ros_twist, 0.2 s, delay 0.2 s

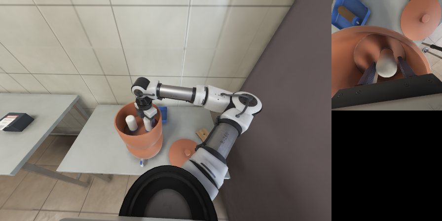R 607 113 291, 1 0 -100, -63 -77 -1, 60. Base. Head 2 48. Camera 249 3 781, 67 3 -74, 4 -100 0

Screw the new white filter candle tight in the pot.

twist: {linear: {x: 0.000, y: 0.000, z: 0.000}, angular: {x: -0.02, y: 0.00, z: 2.00}}
gripper: {position: 0.060}
cmd_vel: {linear: {x: 0.000, y: 0.000}, angular: {z: 0.00}}
head: {pan: 0.00, tilt: 0.00}
